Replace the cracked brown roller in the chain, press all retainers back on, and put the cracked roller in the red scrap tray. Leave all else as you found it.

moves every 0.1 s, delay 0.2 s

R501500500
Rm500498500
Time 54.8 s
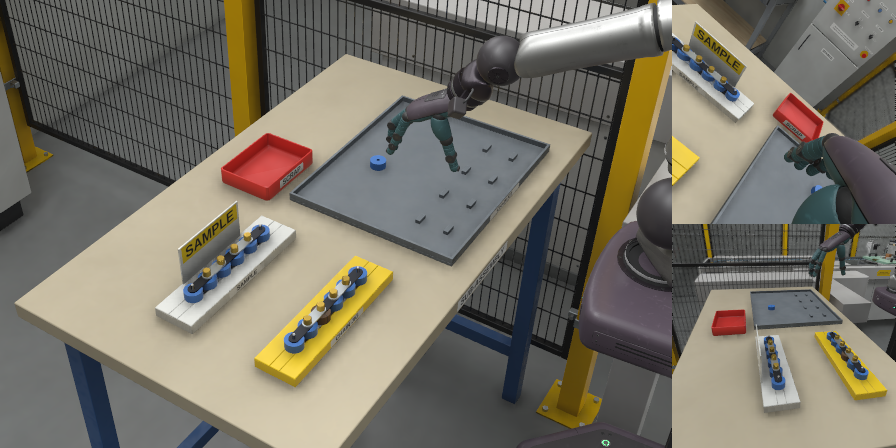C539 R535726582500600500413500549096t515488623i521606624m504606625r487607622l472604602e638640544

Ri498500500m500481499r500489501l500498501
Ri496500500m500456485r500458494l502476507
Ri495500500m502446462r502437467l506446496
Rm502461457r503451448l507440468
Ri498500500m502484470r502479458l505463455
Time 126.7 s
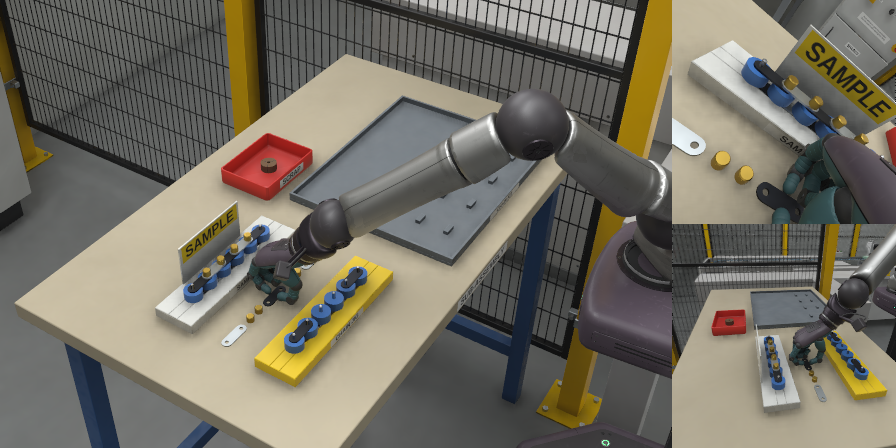C539 R471778550500600500418499557006t518531606i518560607m506543574r490540566l479539559e566674526

R501495500m500500497r500500497
R501489500m500500497r500500497l500500498
R503478500m500500497r500500497l500500498
R507468498
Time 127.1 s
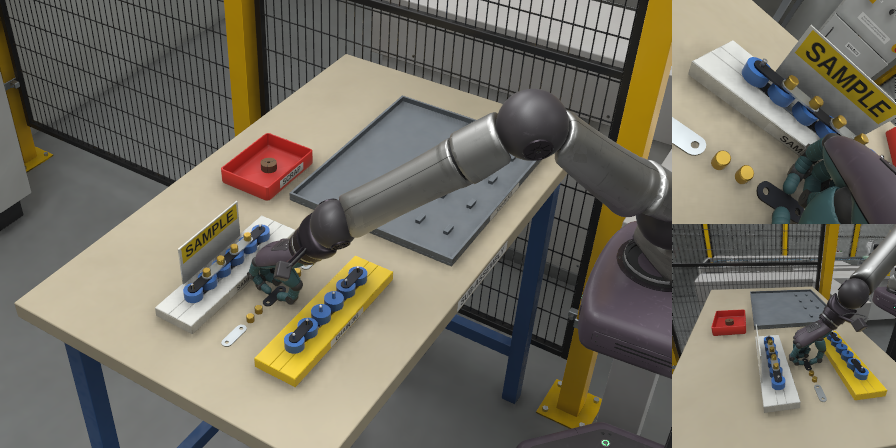C539 R471778550500600500417500556005t518532606i518561607m506543570r490540562l479540555e566674526

R518461494m500500497r500501497l500501498
R530460488500499500500
R542468483
R548478480m500501498r500501499l500501499e539471493
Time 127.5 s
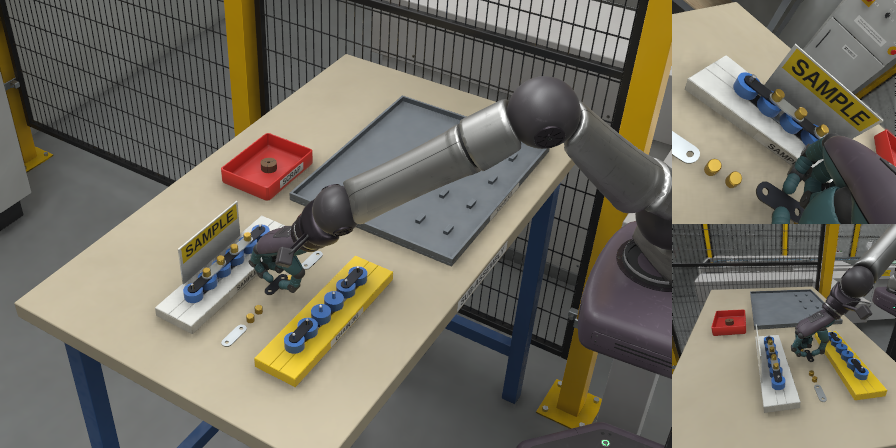C539 R473769549499600500418499557005t518532606i518561607m506543566r490540559l479540553e571668526

R546488481e534477492
R539494484e528483493
R529498488m500501499r500501499e519490493
R520499492e513494495
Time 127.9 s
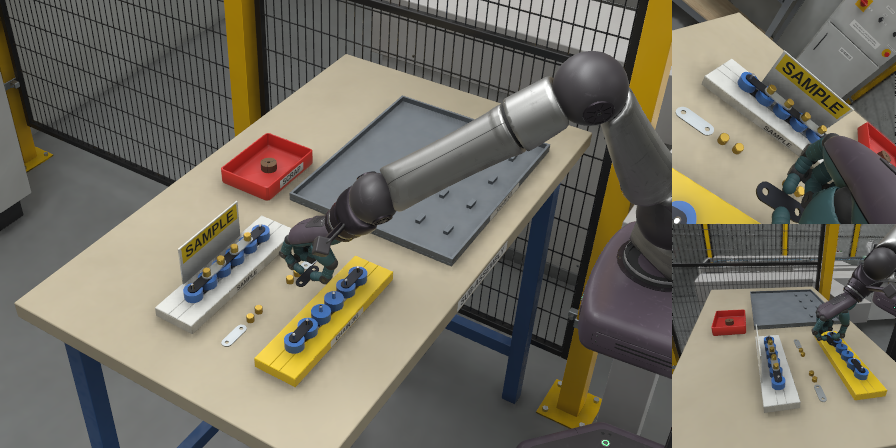C539 R488760542499600500417499556005t518532606i518561607m506544564r490541557l478541551e585657524

R511499496e507497497
Re502499499
hold
hold
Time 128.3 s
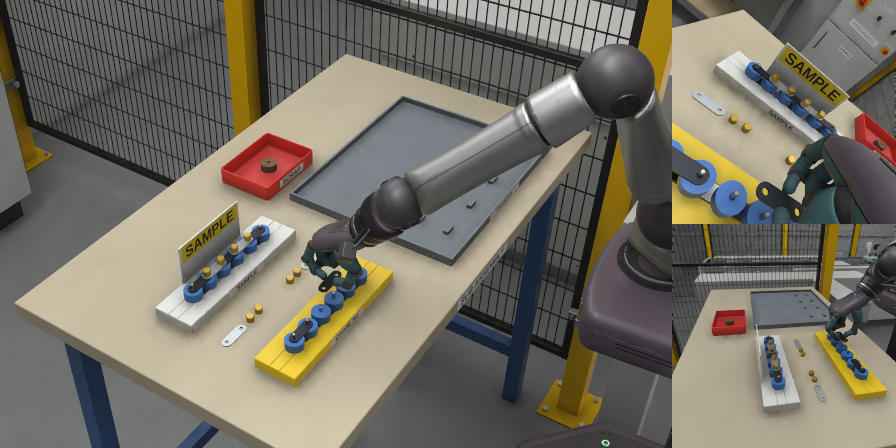C539 R496760539499600500417499556006t518532606i518561607m506545563r490542556l478541551e591654521

hold
R499502495500501500500
R498505489
R497508487500502500500
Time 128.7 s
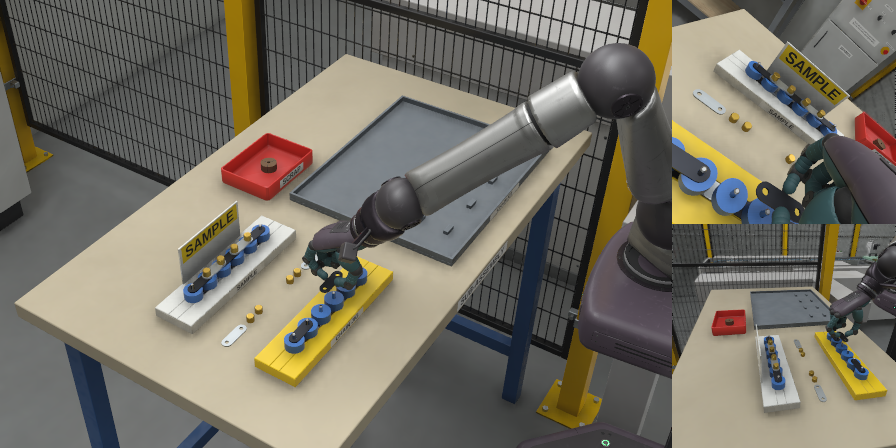C539 R496760539500600500417500556006t518532606i518561607m506545563r490542556l478541551e591654521

R498508489
R499507494
R500506497
R501505499
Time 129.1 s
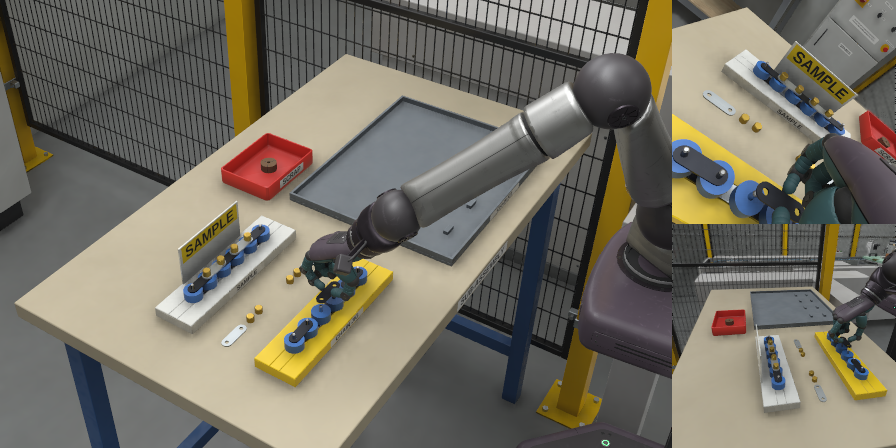C539 R494763535500600500418500558006t518532606i518561607m506545563r490542556l478541551e589656519

R501504500
R501504500
R501504500
hold
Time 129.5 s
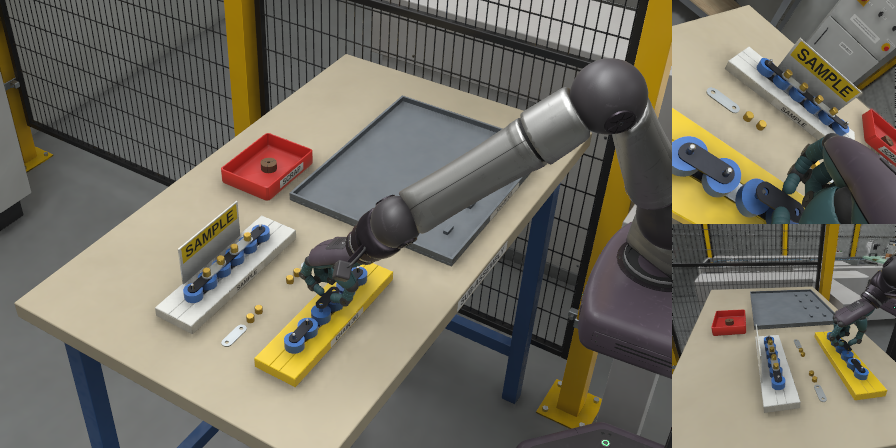C539 R494765534500600500418500558006t518532606i518561607m506545563r490542556l478541551e588657517

R502501501
hold
hold
hold
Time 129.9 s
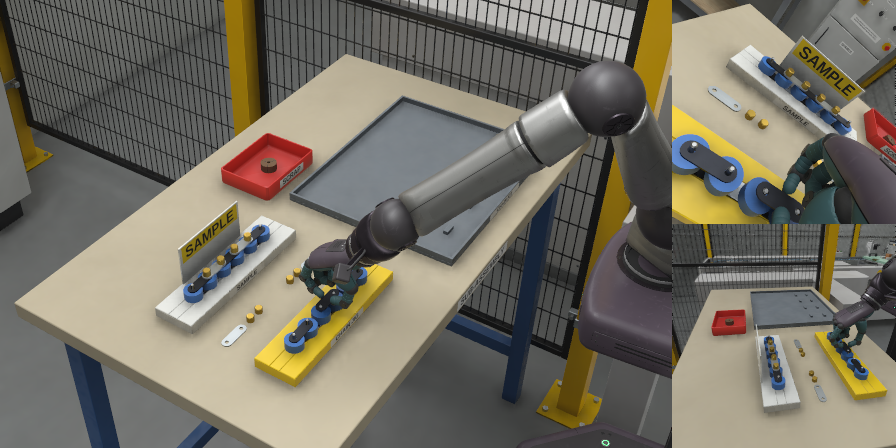C539 R494766534500600500418500558006t518532606i518561607m506545563r490542556l478541551e587658517

R501501500
R501503500
R501504500
R501504501
R501503501
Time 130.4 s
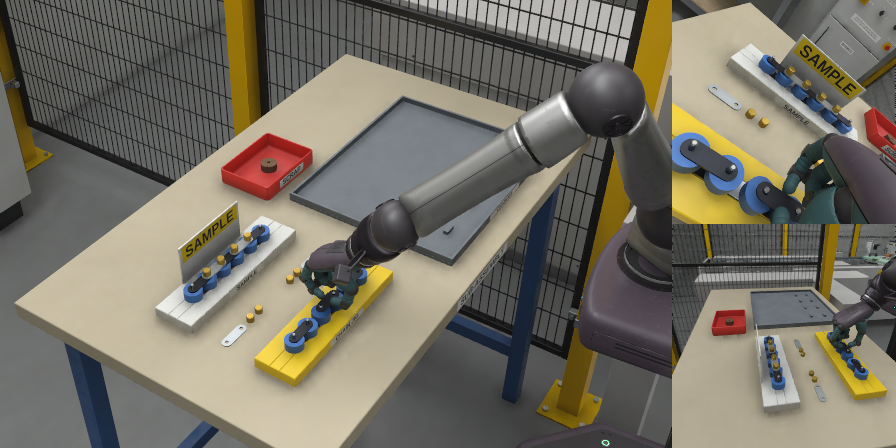C539 R494767534500600500418500558006t518532606i518561607m506545563r490542556l478541551e587658516

R501502501
R501501500
hold
hold
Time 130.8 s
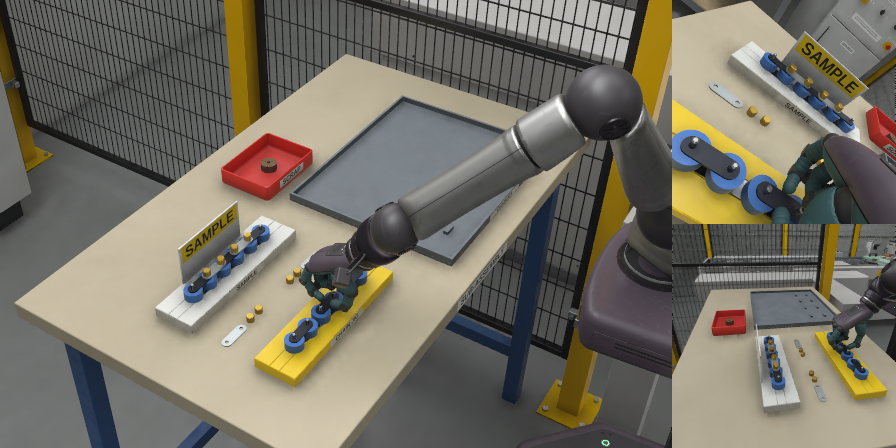C539 R494768534500600500418500558006t518532606i518561607m506545563r490542556l478541551e586659516

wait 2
Rt500503498i501496498
Rt500499500i500499500
Rt500498500i500502500
Rt500495500i499504500
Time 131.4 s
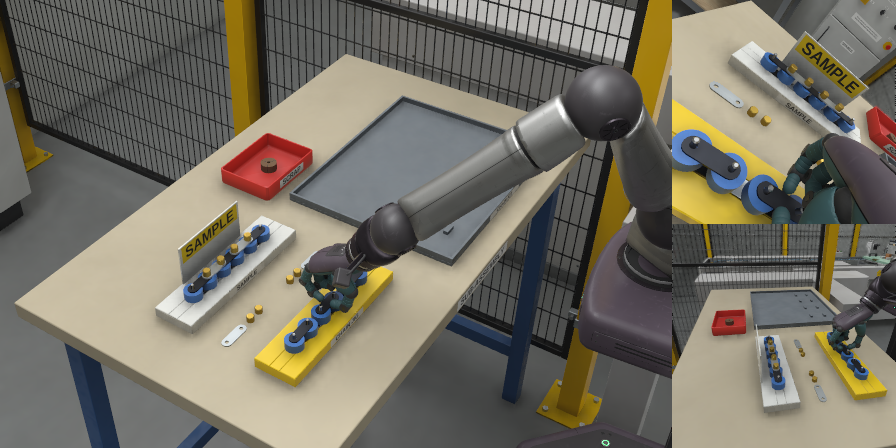C539 R494768534500600500418500558006t518532606i518561607m506545563r490542556l478541551e586659516

Rt500497500i499505500m500500501r500500501l500500501
Rt500498500m500499505r500500503
Rm500498507r500499503l501498505
Rm500498508r500498507l500499503
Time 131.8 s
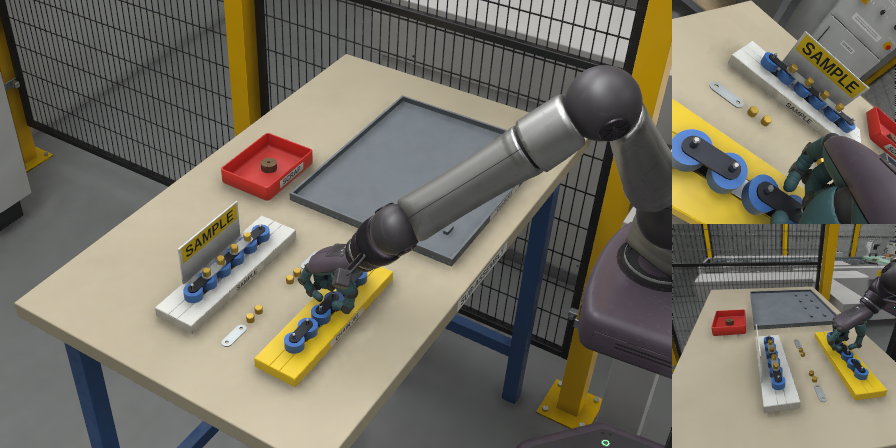C539 R494768534500600500418500558012t518528606i518564608m506545563r490542556l478542551e586659516

R502495501m500500506l501498504
R502488501l501498503
R501481504m500501502r500500502l501499503
R499478511r500500502
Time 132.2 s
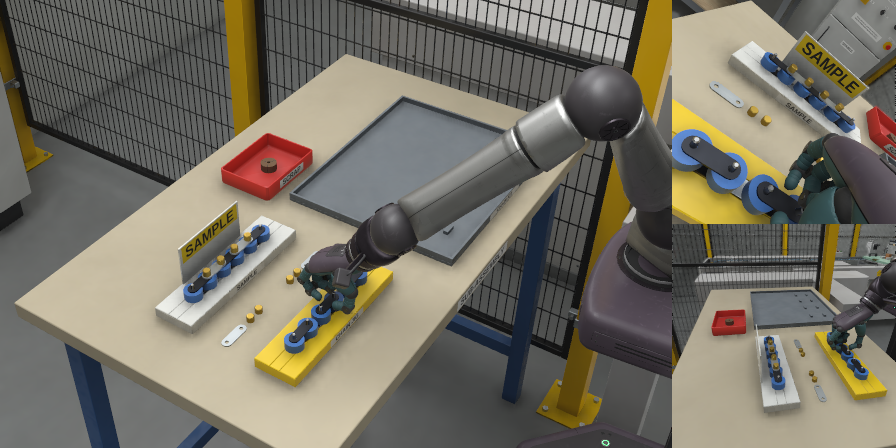C539 R494768534500600500418500558012t518528606i517566608m506543572r490540563l478540556e586659516

R496481524m500500501
R493486538l500500501
R491493550500499500500
R490499556
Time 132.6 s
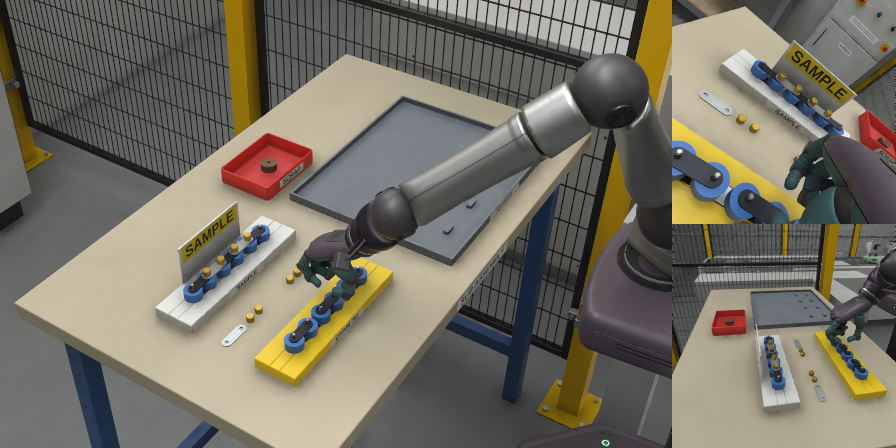C539 R494762537500600500418500558012t518528606i517566608m506544574r490540566l479539559e588656520

R490507558
R490515557500499500500
R491524552
R493530542
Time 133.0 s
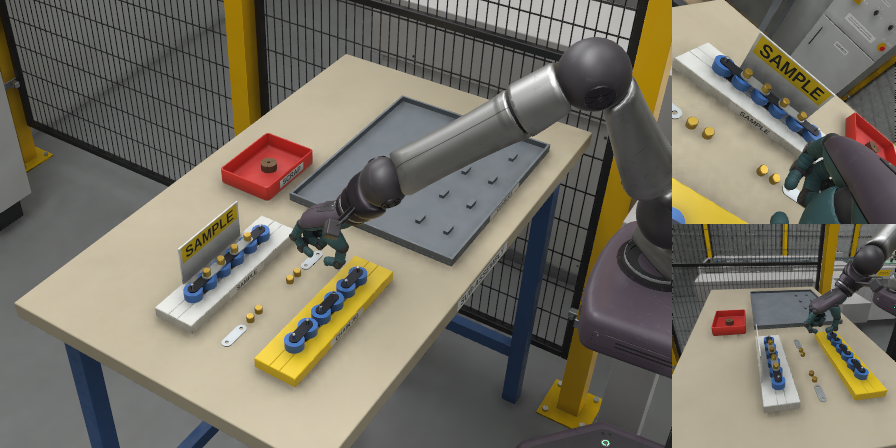C539 R490761555500600500418500557012t518528606i517566608m506544574r490540566l479539559e584656530

R496533530500499501500
R498531517
R500525508
R501518503
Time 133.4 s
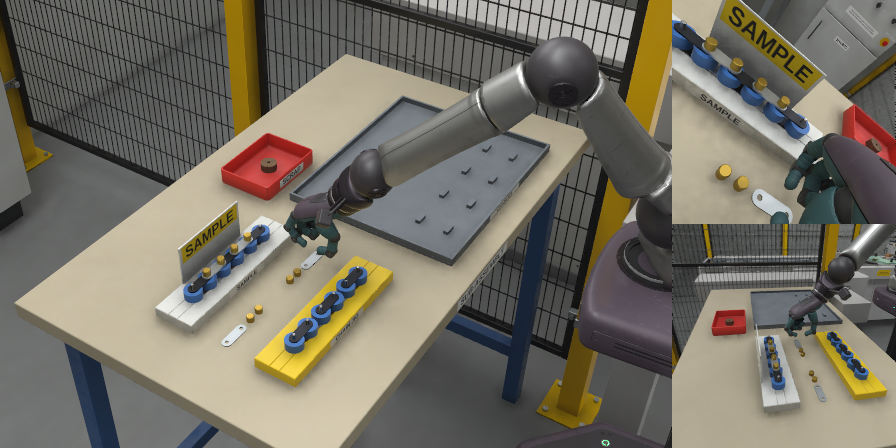C539 R487771571500600500417500556012t518528606i517566608m506544574r490540566l479539559e576661539

R502510501500500500500
hold
hold
hold
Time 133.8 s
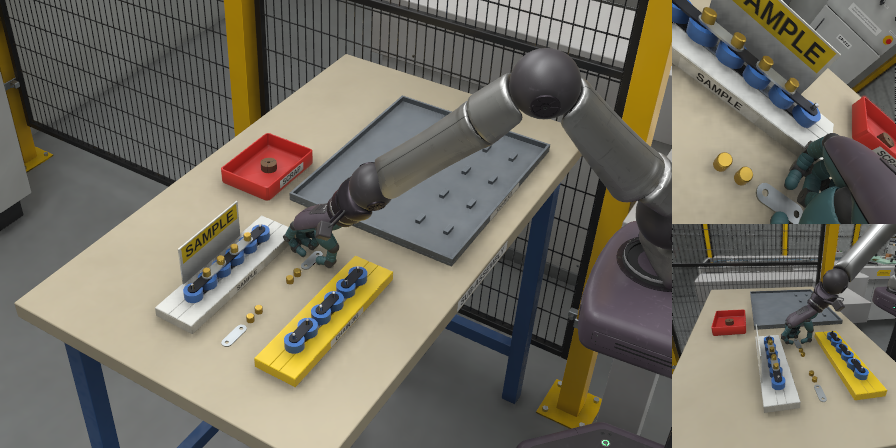C539 R487778573500600500417500556012t518528606i517566608m506544574r490540566l479539559e572665538

Rt500505500i501496500
hold
R501500500i501496501
Ri500496501
Rt500501500i500496500
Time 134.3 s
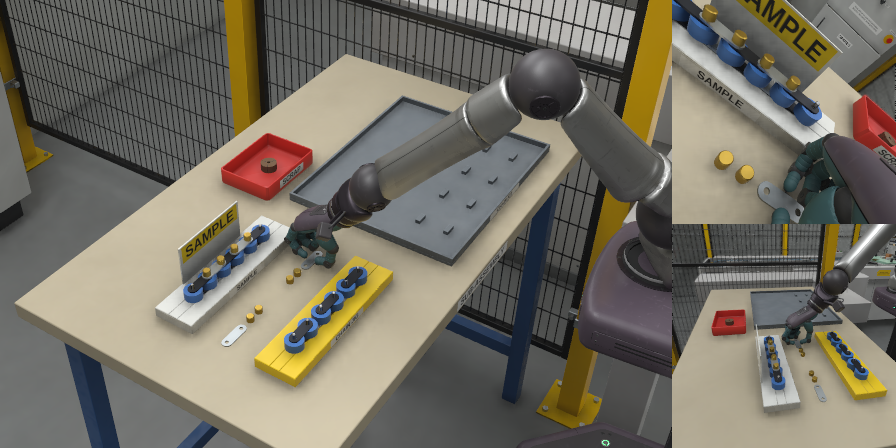C539 R487778573500600500417500556006t518532606i518563607m506544574r490540566l479539559e572665538

Rt500498499i500499499
Rt500502498i500497498m500500499r500500498l500501499
Rt501505497i501495497m500500497r500500497l501500497
R501497501t501507497l501500497
R501492501t500507497i501493498m500500497r500500497l501500497
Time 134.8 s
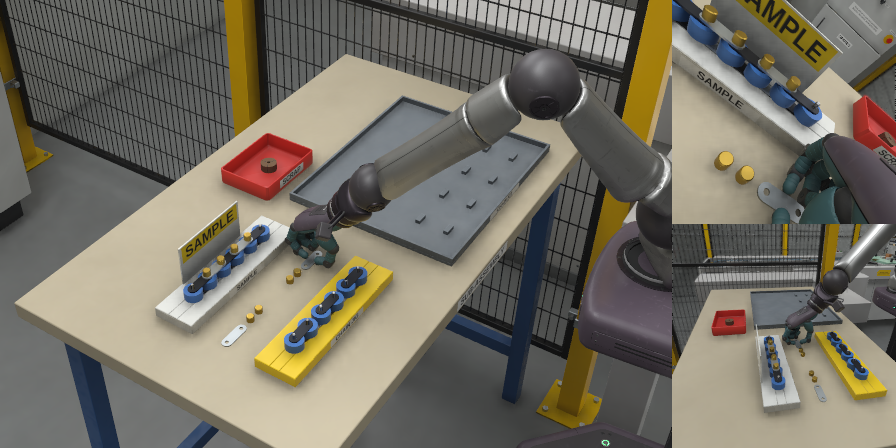C539 R487778573500600500417500556006t518531606i518560607m506544574r490540566l479539559e571665538

R502482499m500500497r500500497
R504470496t500507497i501492497m500500497r500500497l500500498
R509463487m500500497r500500497l500500498
R515460475
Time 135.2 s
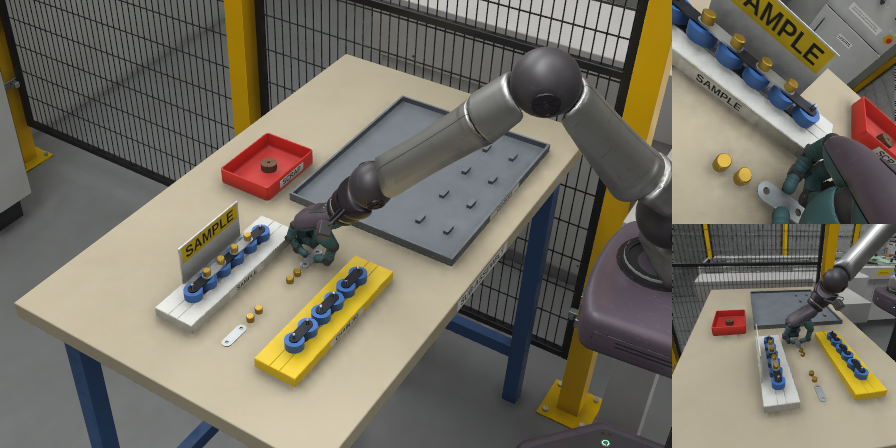C539 R487776573500600500417500556005t518532606i518561608m506544570r491540562l480539555e573664539

R522465462m500500497r500501497l500501498
R527475453
R528485452m500500497r499501498
R525493457
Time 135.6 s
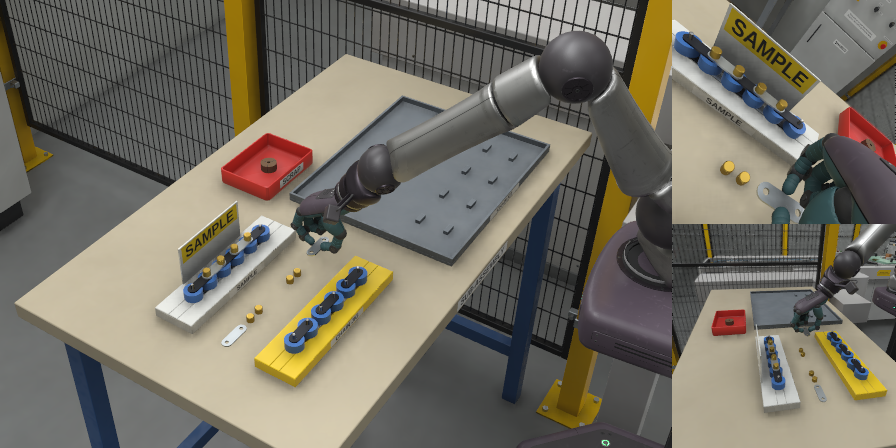C539 R491764566500600500417500556005t518532607i518560608m506544566r491540559l479539553e582656535

R520496467m500501498r499501499l500501499
R514498477
R509499486
Rr500502499l500501499
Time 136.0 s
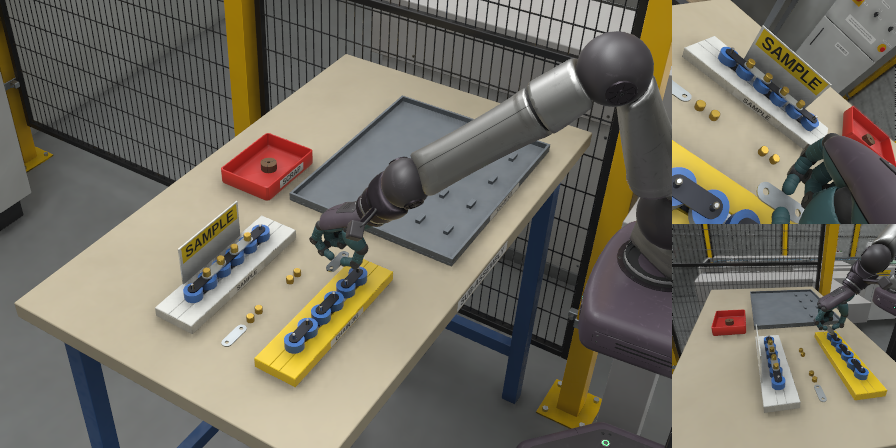C539 R499760550500600500417500556005t518532607i518560608m506544563r490541557l479540552e592652526

hold
hold
R499502494
R497505489500499500500
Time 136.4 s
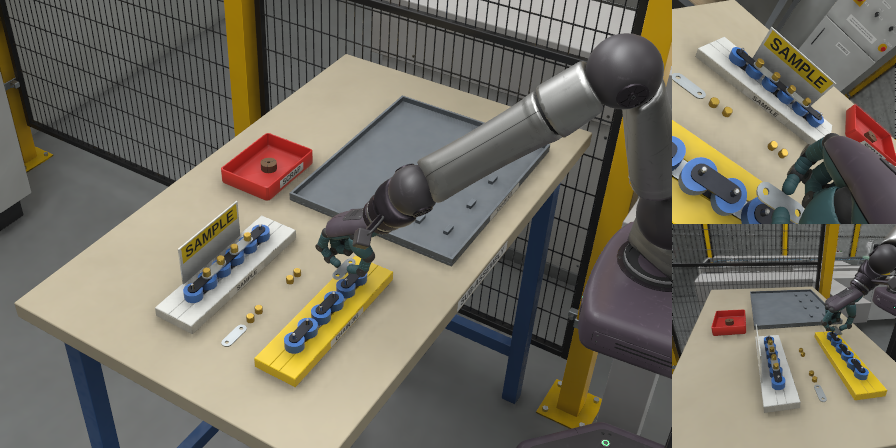C539 R501760547500600500417500556006t518532607i518560608m506545563r490543556l478542551e593652524

R496508486
R497508489
R499507494
R500506498
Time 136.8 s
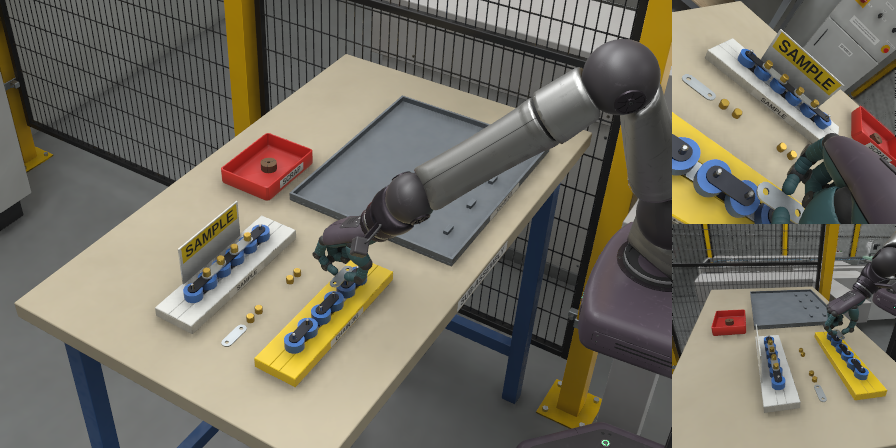C539 R500762543500600500416500555006t518532607i518560608m506545563r490543556l478542550e592653522

R501505499
R501505500
R502504500
R502504501
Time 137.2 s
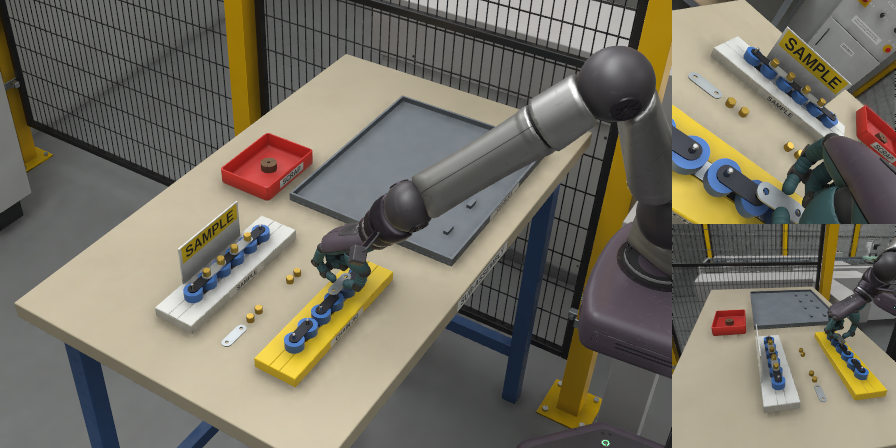C539 R499764542500600500416500555006t518532607i518560608m506545563r490543556l478542550e590654520

hold
hold
hold
R501501500
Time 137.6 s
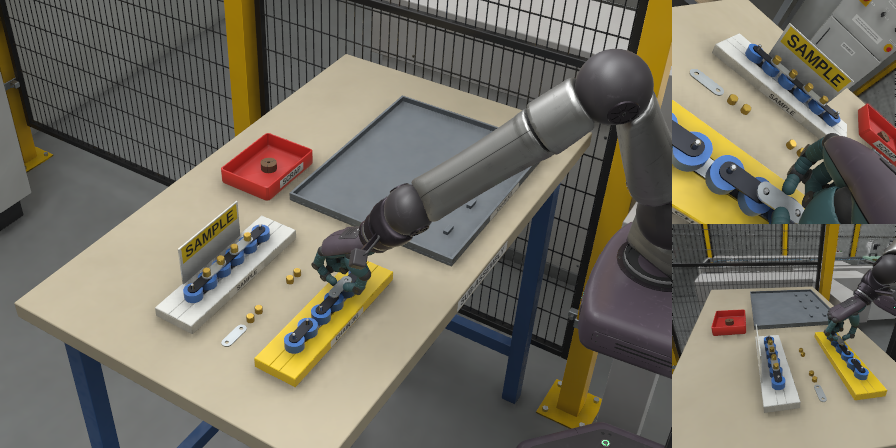C539 R499766542500600500416500555006t518532607i518560608m506545563r490543556l478542550e590655520

R501503500
R501503500
R501502501
R501501501
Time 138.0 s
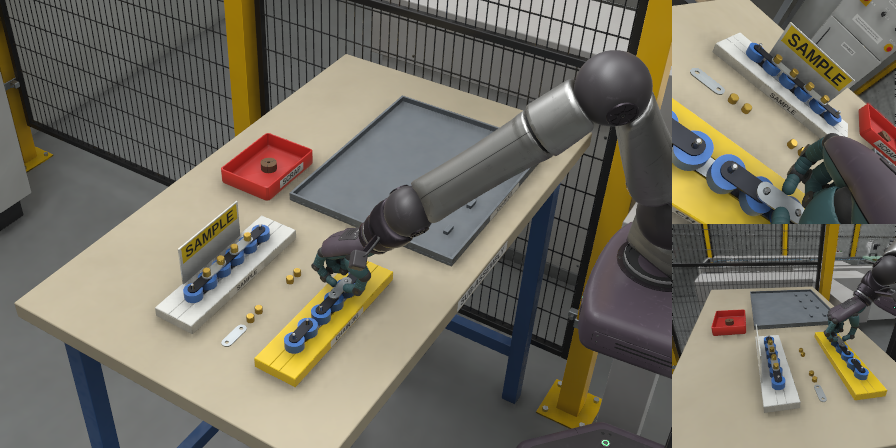C539 R499767542500600500416500555006t518532607i518560608m506545563r490543556l478542550e589655519

hold
hold
hold
Rt500504498i501496498
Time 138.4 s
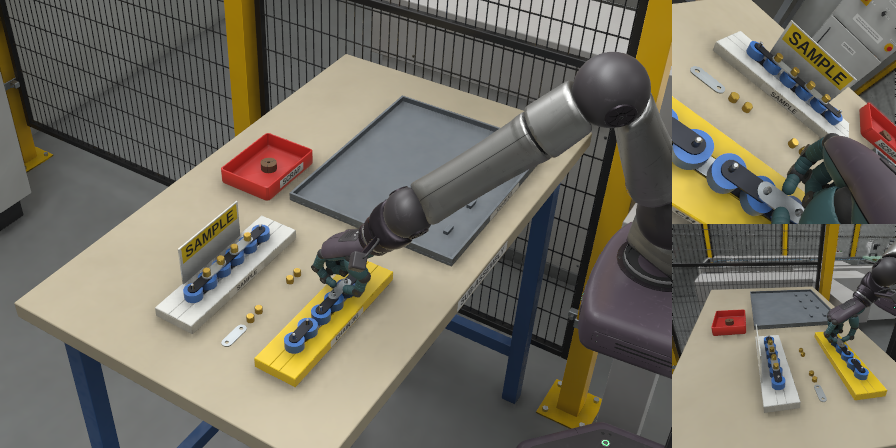C539 R499767542500600500416500555006t518532607i518560608m506545563r490543556l478542550e589656519

Rt500500499i500499500
Rt500498500i500502500
Rt500495500i499505500
Ri499506500m500500501r500499501l500500501
Rt500498500m500499505r500498504l500498504
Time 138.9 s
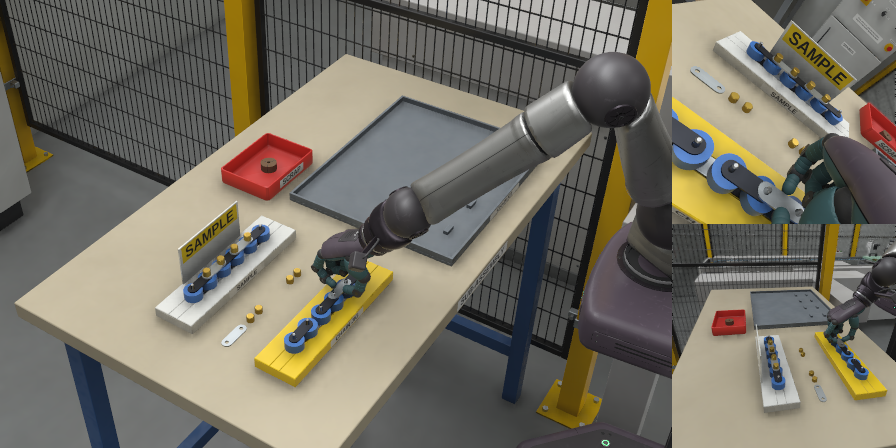C539 R499767542500600500416500555006t518531606i518561608m506545563r490543556l478542550e589656519

Rm500498507l501497504
Rm500499507r500499506l500499504
R502495500m500500506r500499505l500500502
R501488500r500499504l500500502
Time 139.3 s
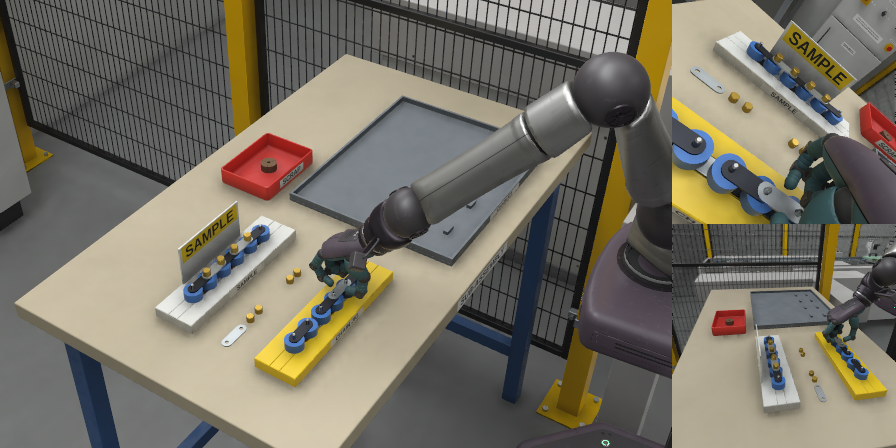C539 R499767542500600500416500555012t518527607i517567608m506543567r490541559l478540554e589656519

R496482498i500499499m500500503r500500502l501500502
R486480495r500500502
R472483489l500500502
R458489484l500500502
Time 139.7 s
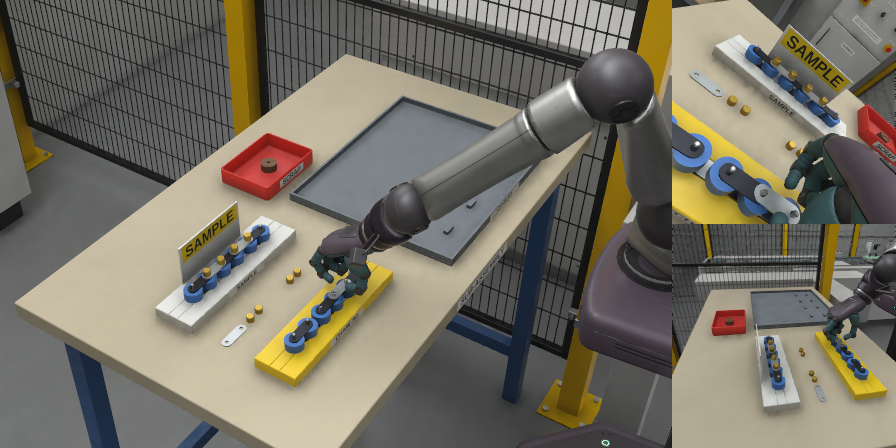C539 R499764542500600500416500555012t518528606i517566608m506543573r490540564l478540557e590655520

R448495480
R442500478
R441507478l501499501
R442513478499501501500
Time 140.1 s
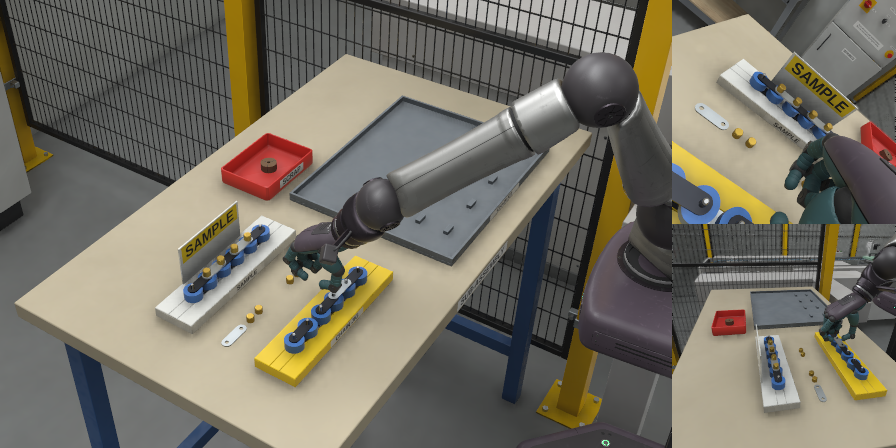C539 R486760537500600500417500555012t518528606i517566607m506543574r490540566l478540559e584658521

R447521480
R454528482
R465533487
R479533492
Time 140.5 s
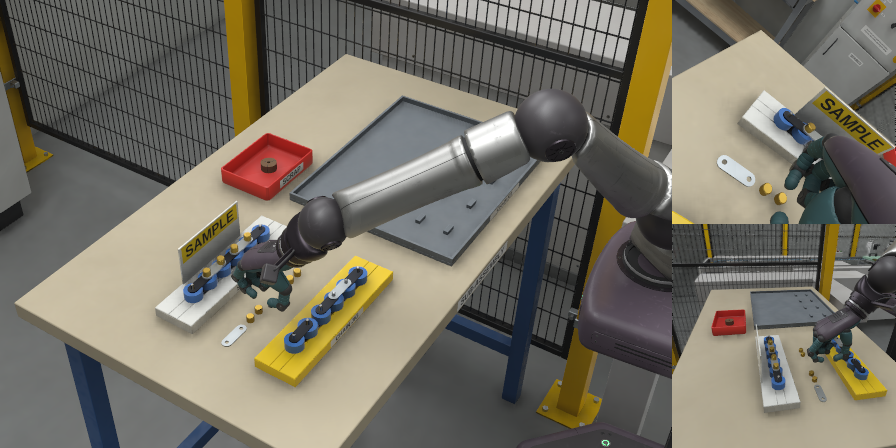C539 R465764530501600500417500556012t518528606i517566607m506543574r490540566l479539560e569672520

R490528496
R497519499
R500511499
hold
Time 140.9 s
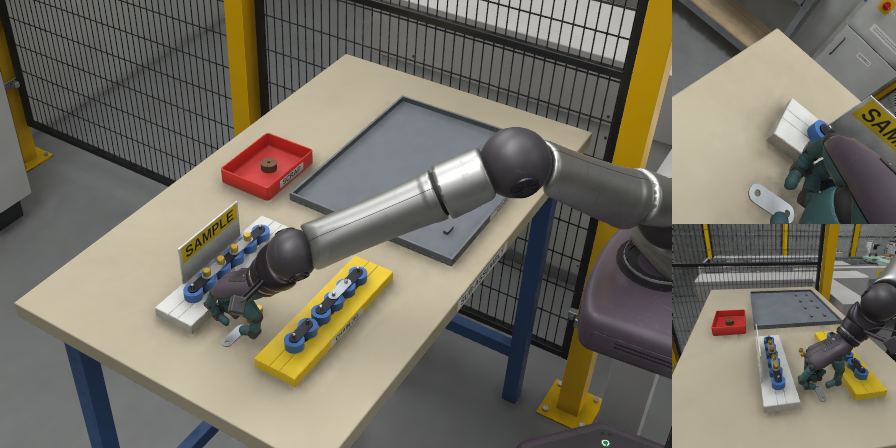C539 R455776526500600500417500556012t518528606i517566607m506543574r490540566l479539560e560685518

hold
hold
Rt500505500i501496501
hold
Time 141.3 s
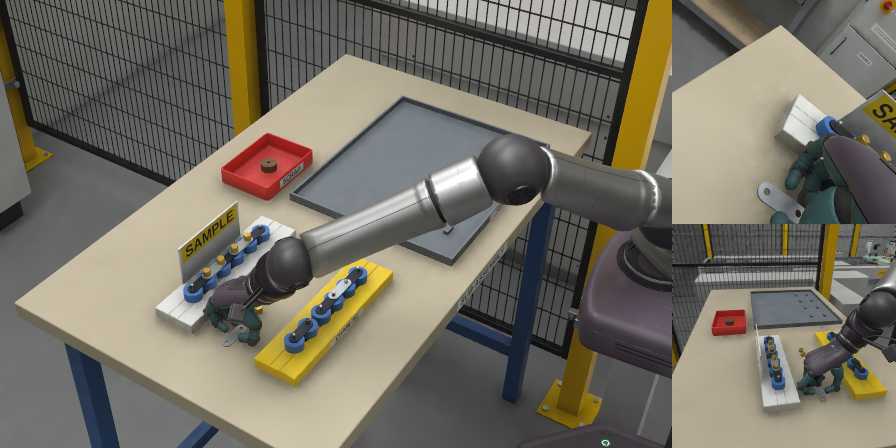C539 R455778526500600500417500556011t518528606i517566607m506543574r490540566l479539560e559687518

Ri501496501
Ri500495500
Rt500501500i500495500
Rt500499499i500499499
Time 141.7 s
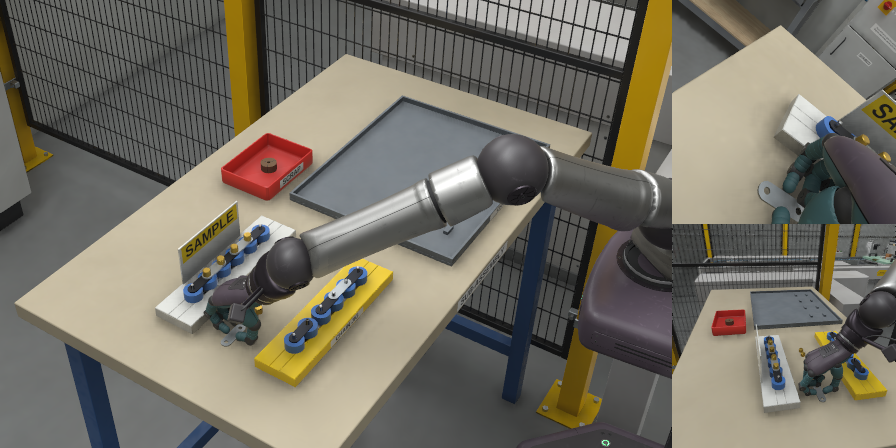C539 R455778526500600500417500556005t518532607i519562608m506543574r490540566l479539560e559687518

Rt500503498i500497498m500500498r500500498l500501498
Rt500506497i501495497m500500497r500500497l501500497
R502498501m500500497r500500497l501500497
R502493501t500507497i501492497m500500497r500500497l501500497
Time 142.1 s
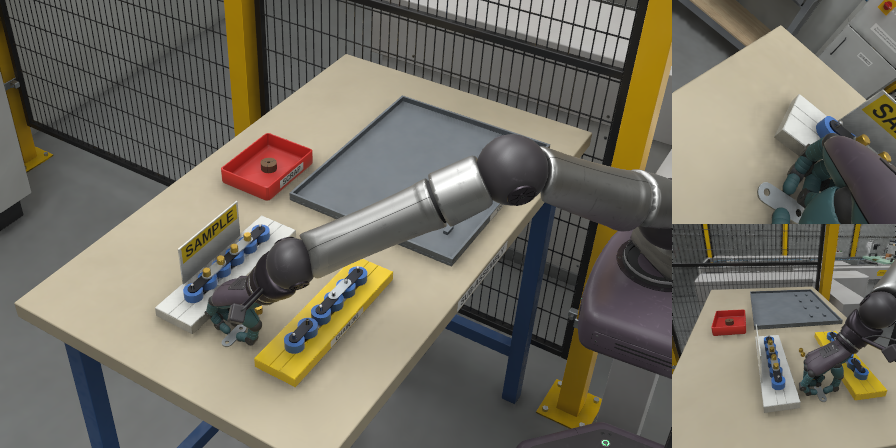C539 R455778526500600500417500556005t518531606i518561607m507543573r490540565l479539559e559687518

R503485501m500500497r500500497
R504474501t501508496m500500497r500500497l500500498e506486506
R513466502m500500497r500500497l500500498
R525462504
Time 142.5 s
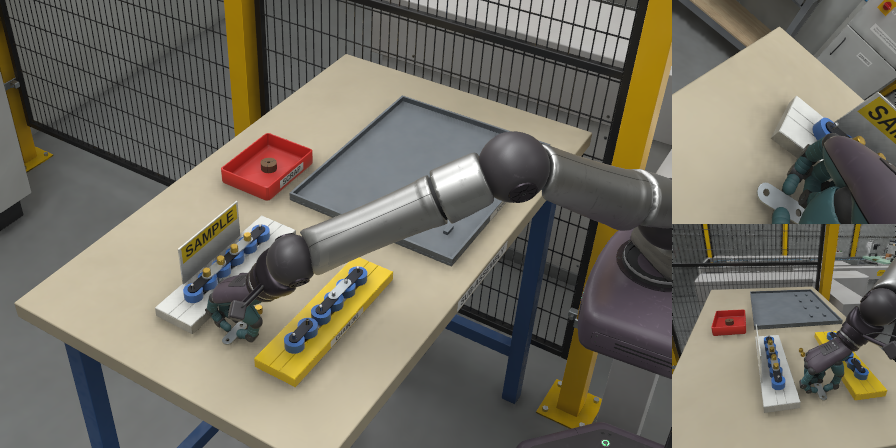C539 R455776526500600500417500556005t518532607i518560608m507543569r490540561l479539555e560686518

R539465506m500500497r500501498l500501498
R550472507
R555481509
R556489509m500501498r499501499l500501499
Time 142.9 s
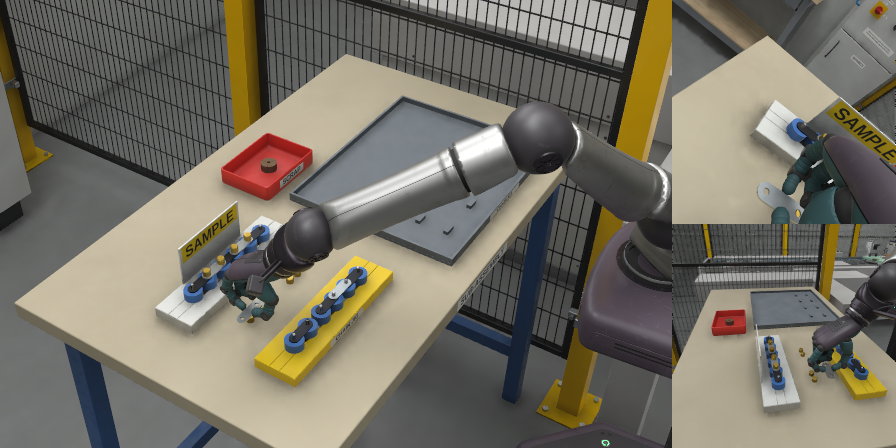C539 R464764527499600500417500556005t518532607i518560608m507543566r490540558l479540553e567675519

R551493509
R543496507
R533498505t500507496m500501499r500501499l500501499
R523499503
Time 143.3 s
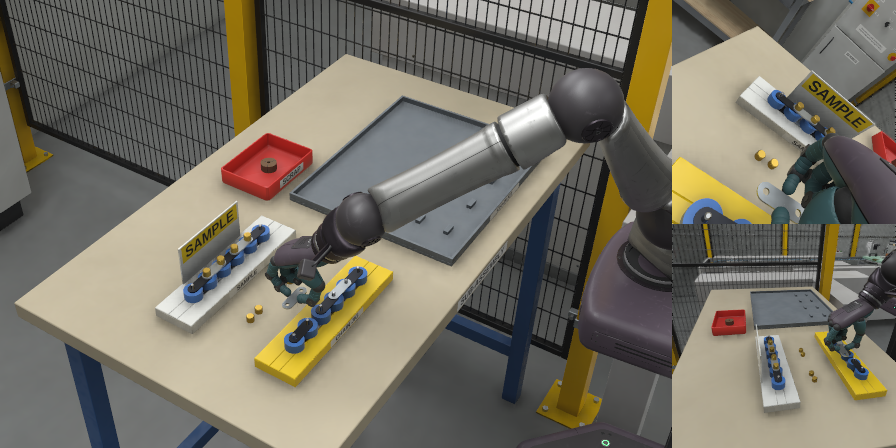C539 R483760530499600500417500556005t518532607i518560608m507544563r490541557l478541552e581661518

R515499503
hold
hold
hold
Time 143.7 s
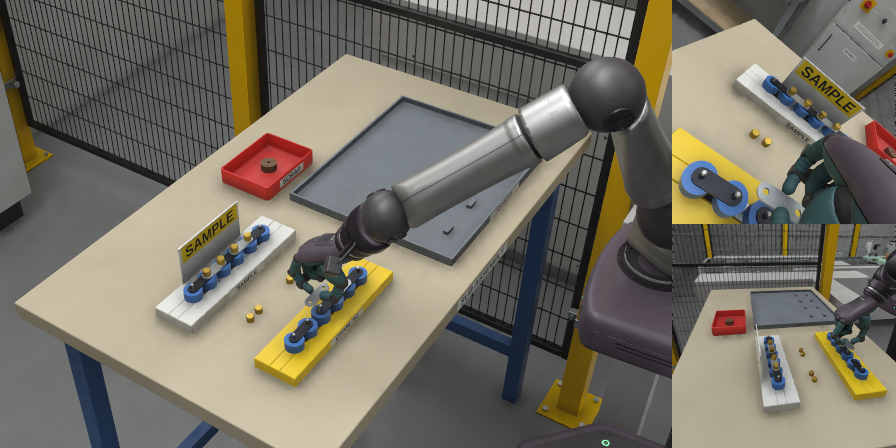C539 R490760531500600500417500556006t518532607i518560608m507545563r490542556l478542551e587657518

R499502494
R497505489500499500500
R496508486
R497508489
R499507493
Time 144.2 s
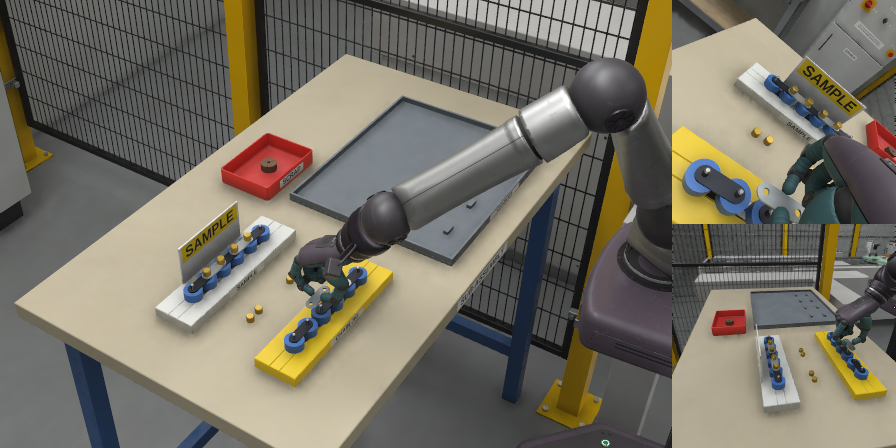C539 R490761529500600500417500555006t518532607i518560608m507545563r490542556l478542551e587658517

R500506497
R501505500
R501505501
R501504501
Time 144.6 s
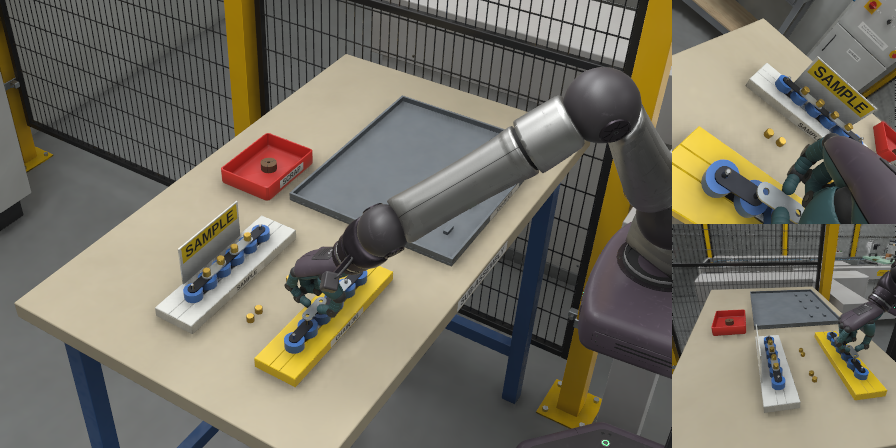C539 R489764526500600500416500555006t518532607i518560608m507545563r490542556l478542551e585660515

R501504500
hold
hold
hold
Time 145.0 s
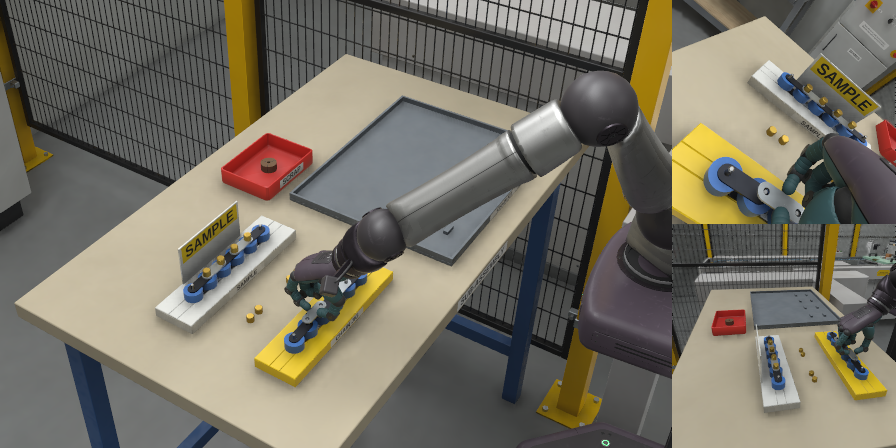C539 R489765526500600500416500555006t518532607i518560608m507545563r490542556l478542551e584660515

R501501501
R501503501
R501504501
R502503500
R502501500
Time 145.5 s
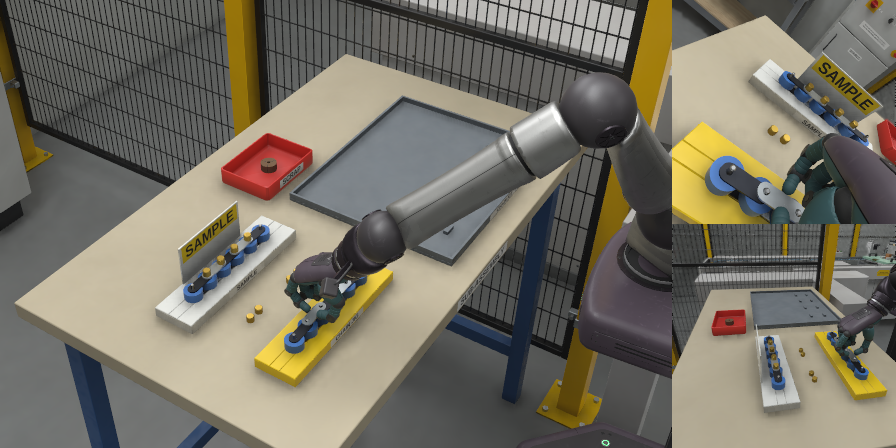C539 R488766526500600500416500555006t518532607i518560608m507545563r490542556l478542551e584661514

hold
hold
Rt499505498i501494497r500501500
Rt500502499i501498499
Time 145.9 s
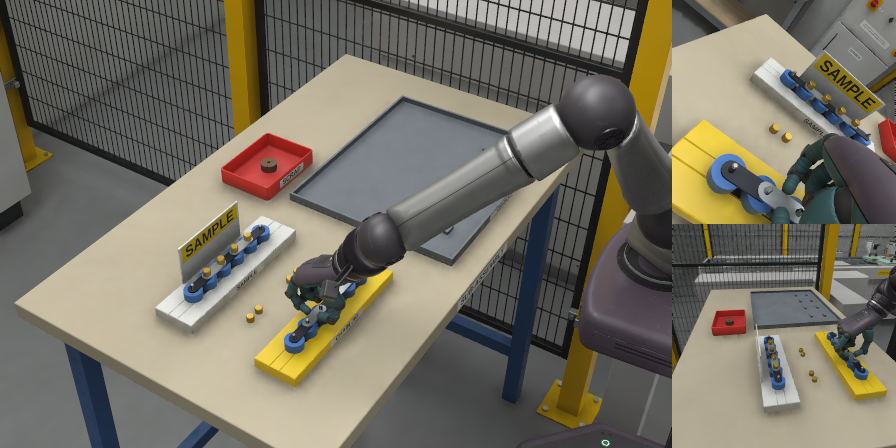C539 R489767526500600500416500555006t518532607i518560608m507545563r490542556l478542551e584661514

Rt500499500i500501500r500499500
Rt500496501i499503500r500499500
Rt500495500i499505500
Rt500498500m500499504r500500503l500499503
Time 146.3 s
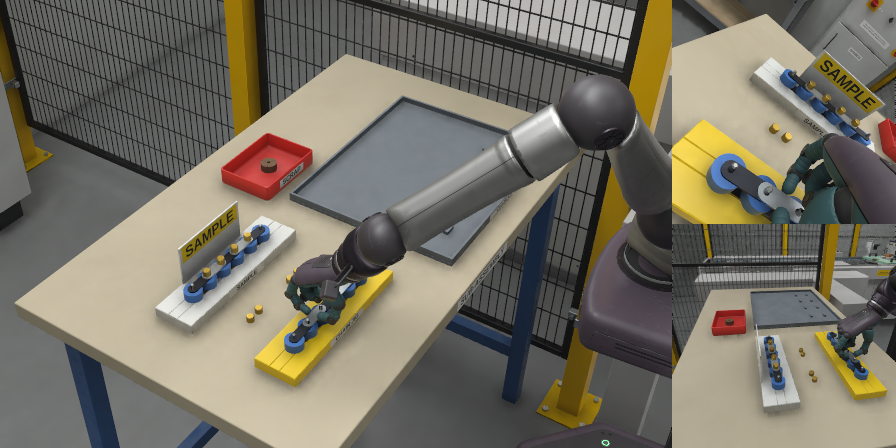C539 R489767526500600500416500555006t518531607i518561608m507545563r490542556l478542551e584661514

Rt500500499m500499506r500499503
Rm500500506r500499507l501498506
R501498501m500500506l500499503
R501491501m500500505r500500504l500500503
